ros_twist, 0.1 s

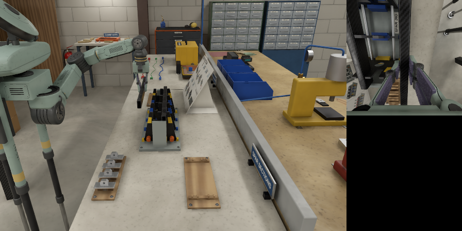R 626 283 184, 0 0 -100, -100 -2 0, 19. Base. Camera 784 -1103 643, 1 91 -41, 100 -1 -1

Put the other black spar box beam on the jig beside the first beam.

twist: {linear: {x: 0.125, y: -0.174, z: 0.076}, angular: {x: 0.00, y: 0.00, z: 0.00}}
gripper: {position: 0.000}
cmd_vel: {linear: {x: 0.000, y: 0.000}, angular: {z: 0.00}}
